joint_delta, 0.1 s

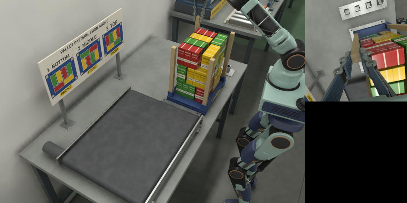R joints -15 49 -75 76 47 88 42, 528 -237 331, 1 -1 -100, -99 12 -1, 21. Torso joints 424. Base. Camera 174 1191 1065, 29 -66 -69, -91 -41 0

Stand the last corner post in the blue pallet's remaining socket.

R499503503506502494499491 B500500500
